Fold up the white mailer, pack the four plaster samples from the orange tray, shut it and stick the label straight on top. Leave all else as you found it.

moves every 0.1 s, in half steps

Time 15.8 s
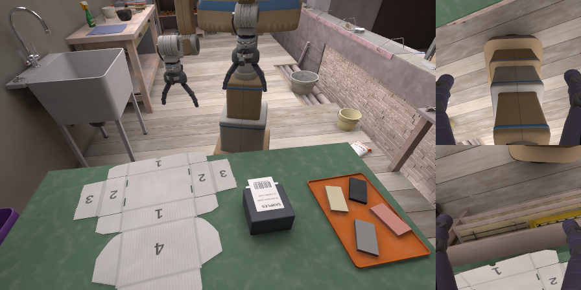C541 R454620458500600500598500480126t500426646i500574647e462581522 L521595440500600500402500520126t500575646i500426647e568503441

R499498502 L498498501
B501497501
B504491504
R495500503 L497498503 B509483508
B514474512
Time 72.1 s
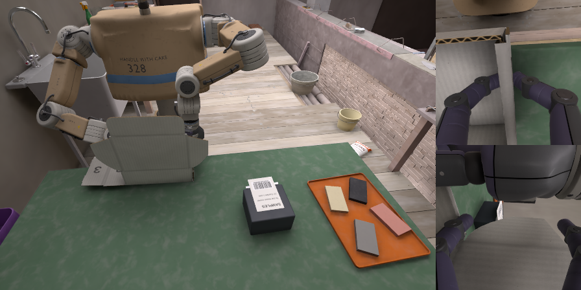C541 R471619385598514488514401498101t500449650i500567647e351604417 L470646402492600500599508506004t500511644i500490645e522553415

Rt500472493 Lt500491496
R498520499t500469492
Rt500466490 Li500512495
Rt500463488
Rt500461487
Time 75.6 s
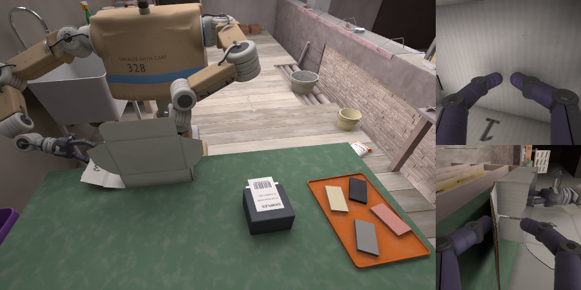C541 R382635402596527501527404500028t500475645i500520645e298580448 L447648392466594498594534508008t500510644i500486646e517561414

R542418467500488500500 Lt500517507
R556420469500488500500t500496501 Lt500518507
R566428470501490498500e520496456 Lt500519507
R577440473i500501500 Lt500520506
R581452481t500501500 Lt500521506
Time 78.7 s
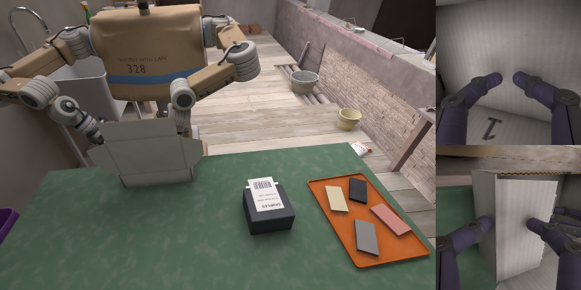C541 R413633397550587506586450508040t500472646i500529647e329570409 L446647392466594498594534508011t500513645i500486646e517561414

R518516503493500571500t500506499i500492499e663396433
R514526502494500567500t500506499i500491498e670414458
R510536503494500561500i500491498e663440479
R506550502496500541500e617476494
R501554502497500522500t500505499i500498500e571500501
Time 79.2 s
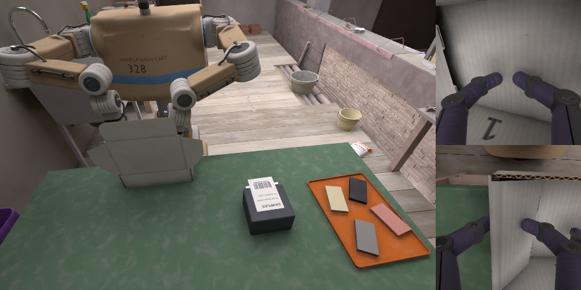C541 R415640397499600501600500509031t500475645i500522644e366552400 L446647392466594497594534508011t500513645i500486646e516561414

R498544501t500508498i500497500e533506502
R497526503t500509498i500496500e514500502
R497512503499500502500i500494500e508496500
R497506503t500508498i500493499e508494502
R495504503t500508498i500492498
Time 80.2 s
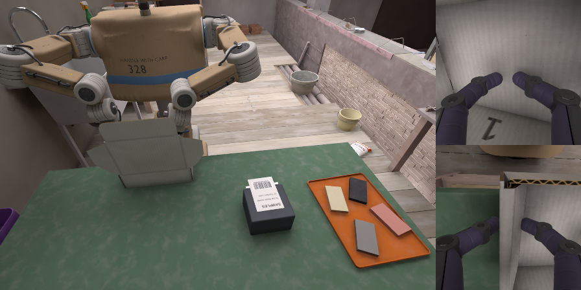C541 R412645396510599501599490509020t500484644i500521646e357552400 L446647392466594498594534508011t500513645i500486646e517561414

R491496501504500472500t500509497i500477491
R493494502502500488500t500509497i500475489
R499498502498500512500t500509497i500472488
R503502503498500529500t500510497i500471487
R503500503499500525500t500511496i500472487
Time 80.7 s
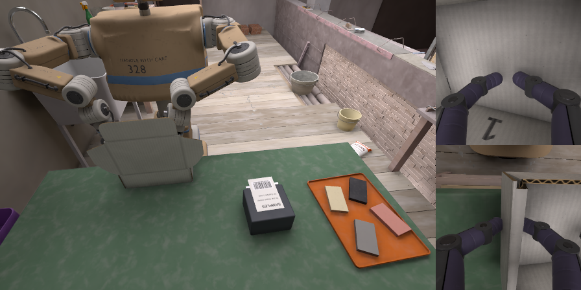C541 R412646396513599501599487510014t500487643i500518646e355553400 L446647392466594497594534508011t500513645i500486646e517561414

Rt500513495i500473487
Rt500515494i500474487
Rt500516493i500474487
Rt500516493i500476488
Lt500525505i500498500
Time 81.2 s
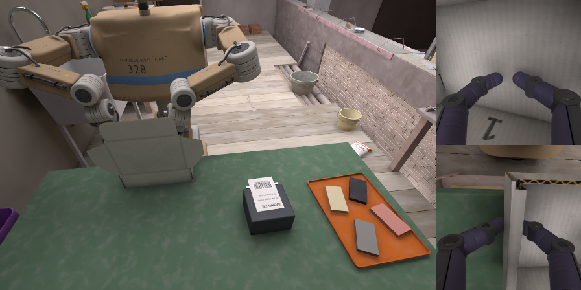C541 R411646396508600501599492509003t500490643i500510644e358552400 L446647392466594498594534508011t500513645i500486646e517561414

R503500503t500517492i500475486 L499488502500498508500t500538502i500487500
R503504503t500516492i500476487 L492440500499494525500t500541501i500487500e549484511
R501506502t500513495i500479490 L483408495496490541500t500535500
Rt500511496i500482492 L467400490492488554500t500501499
Rt500509497i500484493 L459420485488486559500t500481500
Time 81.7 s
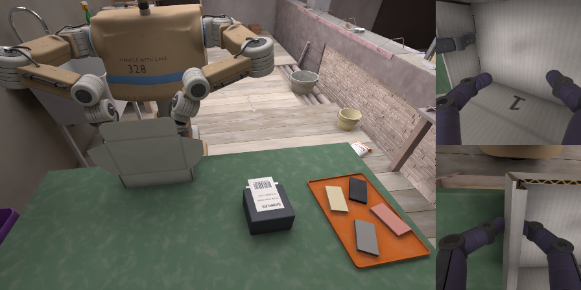C541 R411646396508600501599492509003t500490643i500510644e358552400 L441632390444582492581557512062t500552646i500473646e530560417

Ri500486494 L453442483488484561500t500478500
Rt500508497 L438460477487484563500t500486499
Ri500487494 L419472471487484563500
Rt500507497i500488495 L404488464487484555500t500497500e462596509
L392504463488486545500
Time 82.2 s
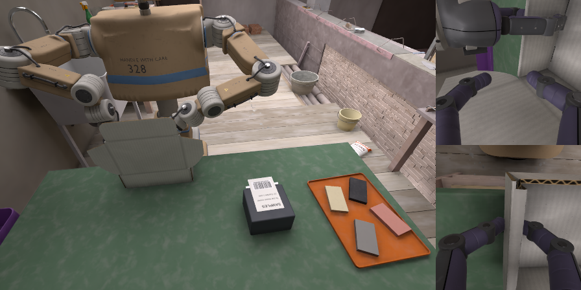C541 R411646396508600501599492509004t500490644i500510644e358552400 L423622383413542475540591513040t500529646i500472646e534581423

R501504502 L415520472489490528500
Rt500507498i500489495 L457534489
L491538501
L503540505499500502500
L501538502t500508502
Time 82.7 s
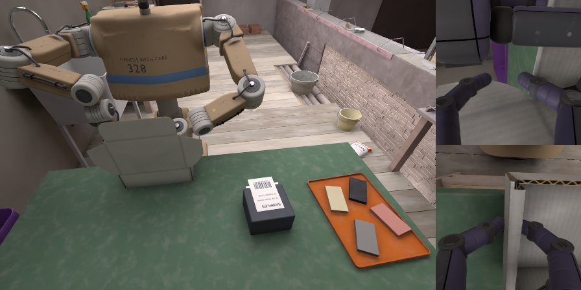C541 R411646396508600501599492509004t500490644i500511644e358552400 L412628379409529470527596510027t500516643i500472646e524592424

L499532502t500516504
L499526502t500523506
L501524502t500528507
Lt500532507
Lt500536507
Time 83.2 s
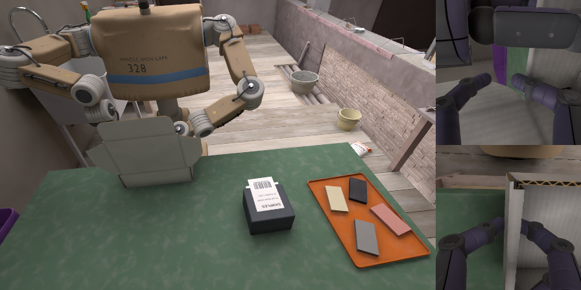C541 R411646396508600501599492509004t500490644i500511645e358552400 L412629379409528470526596509022t500511640i500472646e524593425

Lt500539507
Lt500542506
Lt500544505
Rt500515493i500477488 L499502502t500547504
Rt500523487i500465477 L499462502t500549504
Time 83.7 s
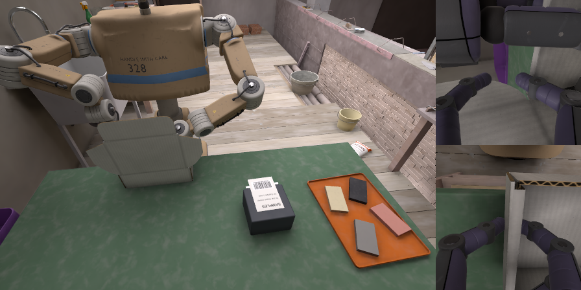C541 R411646396507600501599492509004t500491643i500511645e358552400 L412627379409528470527596509031t500520643i500472646e524592424

Rt500523487i500464476 L515452511504500493500t500545502e526458489
Rt500523487i500463475 L545468524509502490500
L580484539515504486500t500518498
L600478548517506484500t500488501
R512500502 L612476551519506481500t500470501
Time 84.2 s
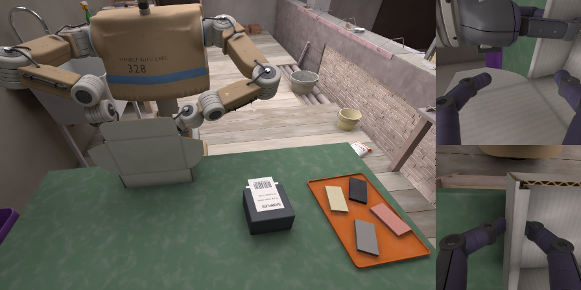C541 R411646396508600501599492509002t500492643i500511644e358552400 L426619385412539474536592518070t500559646i500472646e539581426

R530498497 L616480550519506479500t500475500i500496500e583430536
R551498491 L621484543515504477500t500499498i500498499e578434545
R571498486 L624490534511504476500t500501499i500491500e573438554
R584498484 L626498524508502475500
R585500482 L625504515503502476500
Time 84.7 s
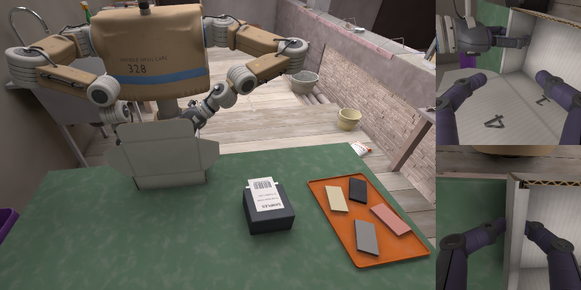C541 R426646393508600502599492509002t500492643i500511645e372553400 L458616394421558481553581527058t500540646i500465646e559566439

R585500482 L627508510502500473500
R582500483 L626508505500500473500
R572500484i500462474 L627510503498500472500
R556500488t500521488i500463475 L627510503497500474500
R533500493t500510495i500481490 L625510503497500474500e523478542
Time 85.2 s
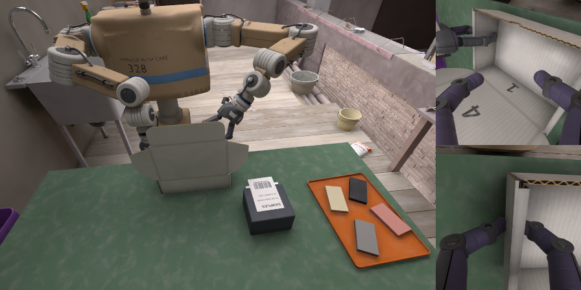C541 R446646389507600502599492509002t500492643i500511645e394556406 L491620395435573480569568526059t500538646i500463646e569559454

R511502497t500499500i500500501 L624510505500500473500e514478536
R498502499t500498500i500502500e507498504 L626510505500498473500e514482536
Rt500496500i500504500 L627510503498498472500
R496498501t500493501i500506500 L627510503498498472500
R496494501t500490503i500507501 L624512505498498472500
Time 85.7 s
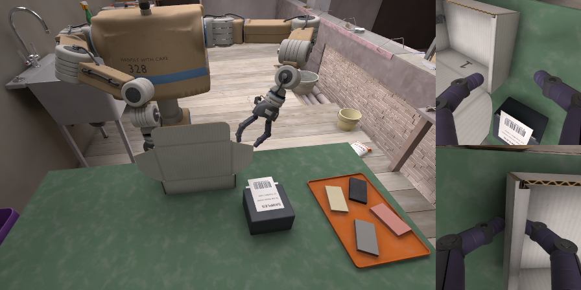C541 R448647388508600501599492510012t500487643i500516645e396555407 L525623395453585477582552526059t500538646i500463646e573556464

R495492503 L624510505497500474500
Ri500503501 L624510505497500474500
L624510505498498472500
L622510504498498472500
Rt500499500 L625508503498498472500e496492493
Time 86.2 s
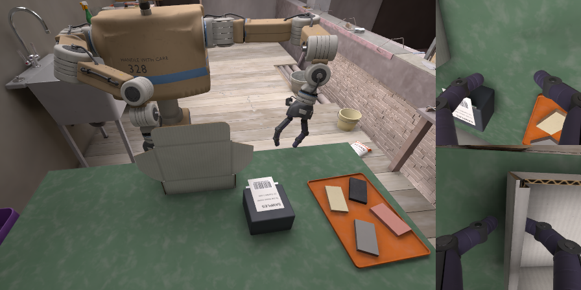C541 R448646388508600501599492509025t500479646i500521646e395555407 L558627396473593475591534525059t500538646i500463646e574555467

L627510503498498472500e497492489
L624510505498498472500e498494487
L626510505498498472500e494496479
L626508505498498472500
L622508504497498474500
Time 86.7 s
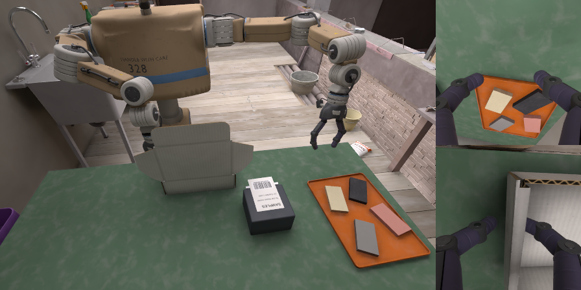C541 R448646388508600501599492509025t500479646i500521646e395554407 L591630396494596472596513526059t500538646i500463646e573554464

L611508505497498474500
L591506503498498479500
L560502502498498485500
L527498502
L501494502499500496500
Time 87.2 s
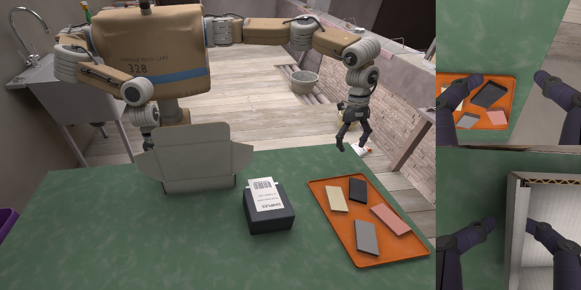C541 R448646388508600501599492509025t500479646i500521646e395555407 L612633396508595471596500526059t500538646i500463646e570555457

L497494503
hold
hold
hold
R495496503 L493496504
hold
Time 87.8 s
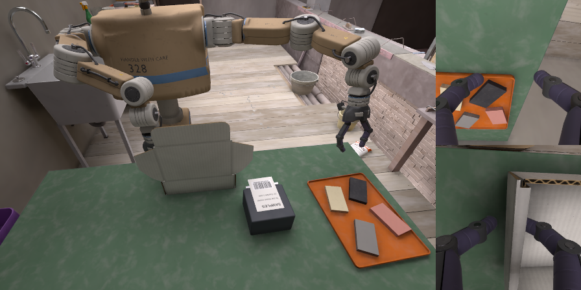C541 R448646388508600501599492509025t500479646i500521646e395554407 L612633396509595471596499526059t500538646i500463646e571555458

R495496503
hold
hold
R497468503
R497438503500502500500
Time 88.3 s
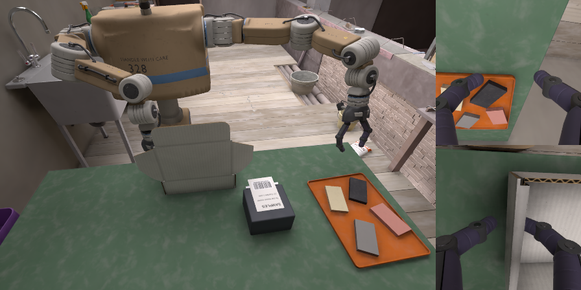C541 R447642388508600501599492509025t500479646i500521646e394553406 L611633396509595471596499526059t500538646i500463646e571555458

R494408500502504499500t500506498i500491497 L495496503
R484398499508510494500t500502500i500498500
R449418495525530479500t500508498i500487496
R414446488542552465500t500498501i500502501
R394466484553562458500i500504502
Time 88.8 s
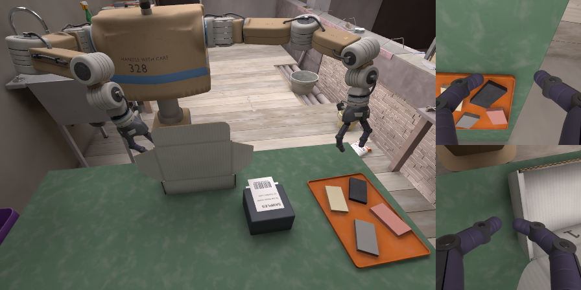C541 R436622386527595516595476480014t500483645i500514645e374545401 L611633396508595471596499526059t500538646i500463646e571555458

R388472484556566454500t500496502
R391474487556566452500
R392474490556566452500e332574549
R392474490556566452500e348568566
R394476491556566454500e368570583
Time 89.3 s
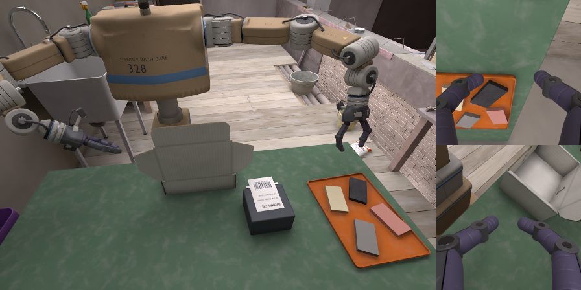C541 R410615383575561525551470419022t500480646i500519647e328563409 L611633396508595471596500526059t500538646i500463646e571555458

R392478490558568453500
R398478492554564454500
R411480496546556460500
R430484497537542469500
R461490498520524481500
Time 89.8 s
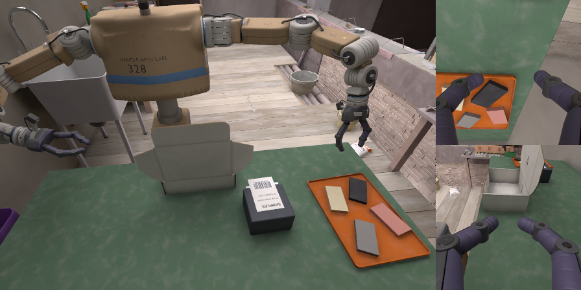C541 R388609380596527500501499400022t500480646i500519647e304576435 L611632396509595471596499526059t500538646i500463646e571555458

R485498500509510492500
hold
hold
hold
hold
R501498502
